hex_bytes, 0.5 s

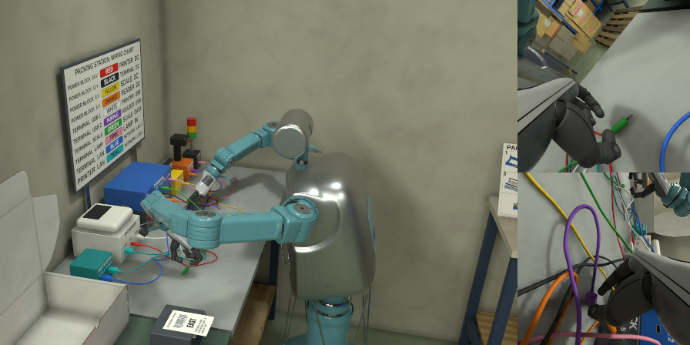R -227 943 1862, -57 81 15, -26 0 -97, 10, tips 15 29 125, 15 65 125, 6 43 74. L -193 948 1438, 2 100 6, -96 0 28, 13, tips 17 -27 107, 18 -67 108, 7 -43 74. Base. Camera 974, 2 40 92, 100 -4 0

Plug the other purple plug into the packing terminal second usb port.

85280A877800800800E5A800800800800800800800800800800800800800800800DE0800800800800800800800800800800800800
